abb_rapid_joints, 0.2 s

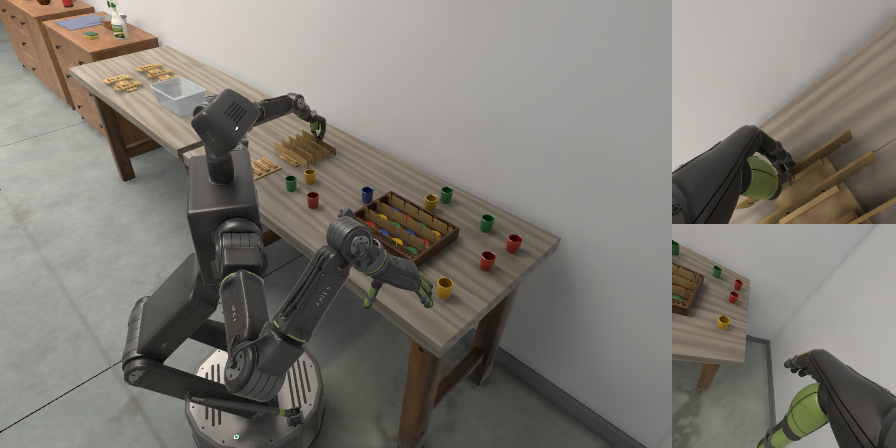R joints -11 86 56 115 91 -98 22, 349 -429 293, 0 0 -100, 100 0 0, 96, tips 15 -12 123, 21 106 124, 4 106 125, -13 107 122, -28 104 102. L joints 75 85 -85 49 102 -45 -10, 405 761 48, 0 0 -100, -87 -49 0, 0, tips 15 -40 124, 24 -53 126, 6 -53 125, -10 -40 61, -21 -40 55. Torso joints 335. Base. Camera 88 -1054 1012, 17 77 -62, 98 -22 0
T_ROB_R: MoveAbsJ [-10.9,86.3,56.2,115.1,91.3,-98.5,22.4], vmax, fine, tool0;
T_ROB_R: g_MoveTo 96.0;
T_ROB_R: Set_thumb [14.9,-12.0,123.1];
T_ROB_R: Set_index [21.1,105.6,124.2];
T_ROB_R: Set_middle [3.9,106.3,125.3];
T_ROB_R: Set_ring [-12.5,106.7,121.6];
T_ROB_R: Set_little [-28.1,104.4,102.2];
T_ROB_L: MoveAbsJ [75.3,85.4,-85.0,49.4,101.6,-45.2,-10.0], vmax, fine, tool0;
T_ROB_L: g_MoveTo 0.0;
T_ROB_L: Set_thumb [15.4,-40.1,124.2];
T_ROB_L: Set_index [24.2,-53.1,125.6];
T_ROB_L: Set_middle [6.2,-53.1,124.9];
T_ROB_L: Set_ring [-10.0,-40.1,61.5];
T_ROB_L: Set_little [-20.9,-40.2,55.4];
Set_torso [335.0];
Set_base [0.0,0.0,0.0];

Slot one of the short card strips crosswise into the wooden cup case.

T_ROB_L: MoveAbsJ [77.6,86.0,-83.1,50.0,98.5,-48.4,-9.1], vmax, fine, tool0;
T_ROB_L: Set_thumb [17.1,-56.0,117.8];
T_ROB_L: Set_index [21.6,-43.7,122.0];
T_ROB_L: Set_middle [5.4,-45.7,121.8];
T_ROB_L: Set_ring [-10.1,-40.1,59.7];
T_ROB_L: Set_little [-20.8,-39.8,54.0];
